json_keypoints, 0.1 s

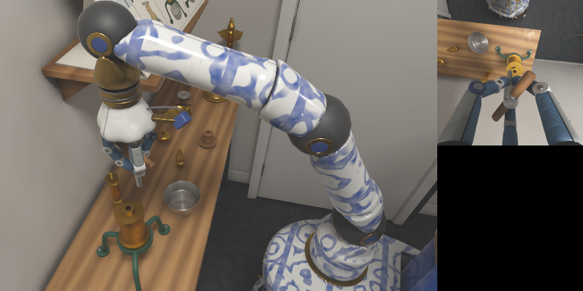R 488 196 333, 0 -1 -100, 20 98 -2, 5, tips 0 -11 146, 10 6 147, -8 5 146. Base. Camera 209 516 773, 26 -68 -69, -92 -40 5
{"arm": {"points": [488.4, 198.1, 452.8, 485.4, 183.9, 333.0, 490.5, 208.8, 332.6], "thumb": [0.0, -10.9, 146.4], "index": [10.0, 5.6, 147.3], "middle": [-8.3, 4.9, 146.2]}, "base": [0.0, 0.0, 0.000]}

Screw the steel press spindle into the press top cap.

{"arm": {"points": [507.7, 218.5, 441.6, 505.7, 206.5, 321.7, 506.6, 226.5, 321.4], "thumb": [1.0, 1.0, 139.9], "index": [-4.3, -5.9, 137.4], "middle": [3.6, -2.0, 138.5]}, "base": [-0.1, 0.1, 0.000]}
